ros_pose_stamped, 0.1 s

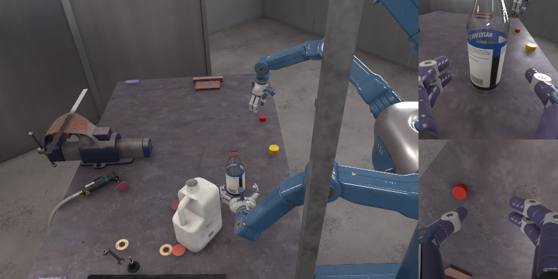R 515 -654 980, 9 -7 -99, 59 81 -1, 56, tips 0 -37 145, 12 36 146, -12 36 147. L 632 -113 969, 10 -97 -21, -99 -10 0, 102, tips 0 60 145, 12 -59 146, -12 -59 146. Camera 637 849 1970, 7 -78 -62, -100 -3 -8
right_pose: {position: {x: 0.5150, y: -0.6541, z: 0.9797}, orientation: {x: 0.311, y: 0.949, z: -0.021, w: 0.055}}
right_gripper: {position: 0.0563}
right_thumb: {thumb_x: 0.0000, thumb_y: -0.0374, thumb_z: 0.1452}
right_index: {index_x: 0.0115, index_y: 0.0361, index_z: 0.1465}
right_middle: {middle_x: -0.0115, middle_y: 0.0360, middle_z: 0.1467}
left_pose: {position: {x: 0.6320, y: -0.1130, z: 0.9690}, orientation: {x: 0.577, y: -0.521, z: 0.466, w: 0.422}}
left_gripper: {position: 0.1018}
left_thumb: {thumb_x: 0.0000, thumb_y: 0.0602, thumb_z: 0.1453}
left_index: {index_x: 0.0115, index_y: -0.0587, index_z: 0.1465}
left_middle: {middle_x: -0.0115, middle_y: -0.0587, middle_z: 0.1464}

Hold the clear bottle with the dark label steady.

right_pose: {position: {x: 0.4965, y: -0.6945, z: 0.9660}, orientation: {x: 0.354, y: 0.933, z: -0.029, w: 0.066}}
right_gripper: {position: 0.0561}
right_thumb: {thumb_x: 0.0000, thumb_y: -0.0378, thumb_z: 0.1453}
right_index: {index_x: 0.0115, index_y: 0.0361, index_z: 0.1464}
right_middle: {middle_x: -0.0115, middle_y: 0.0368, middle_z: 0.1465}
left_pose: {position: {x: 0.6319, y: -0.1129, z: 0.9691}, orientation: {x: 0.577, y: -0.520, z: 0.466, w: 0.423}}
left_gripper: {position: 0.1016}
left_thumb: {thumb_x: 0.0000, thumb_y: 0.0598, thumb_z: 0.1459}
left_index: {index_x: 0.0115, index_y: -0.0595, index_z: 0.1468}
left_middle: {middle_x: -0.0115, middle_y: -0.0595, middle_z: 0.1468}
